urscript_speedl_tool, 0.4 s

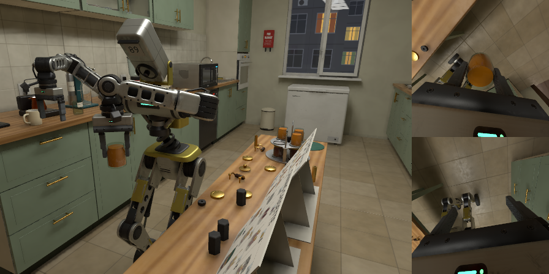R -636 257 1135, 0 100 0, -91 0 41, 110. L -276 298 818, 0 100 0, -98 0 -19, 57. Base. Camera 557, 0 29 96, 100 -1 0

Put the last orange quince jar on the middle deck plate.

speedl(in_tool([0.000, 0.000, 0.000, 0.00, 0.00, 0.00]), a=5) # right
rq_move(0) # right
speedl(in_tool([0.000, 0.000, 0.000, 0.00, 0.00, 0.00]), a=5) # left
rq_move(146) # left
set_base([-0.231, 0.000, -0.005])
